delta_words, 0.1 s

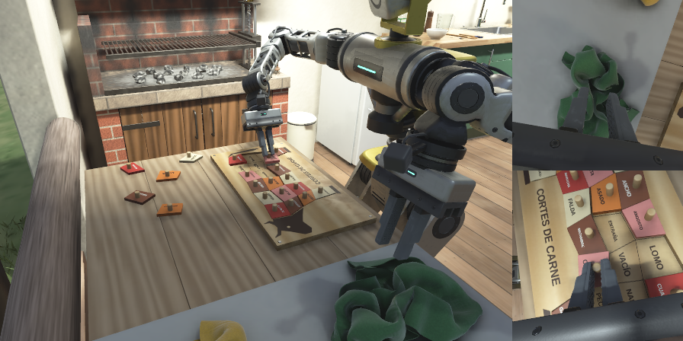R 33 452 972, 19 81 -55, -94 -1 -33, 10. L 187 325 400, -22 97 -11, -44 0 90, 25. Base. Camera 498, 0 47 88, 100 0 0

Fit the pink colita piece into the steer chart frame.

R left 1 down 2 close 3 B500500500
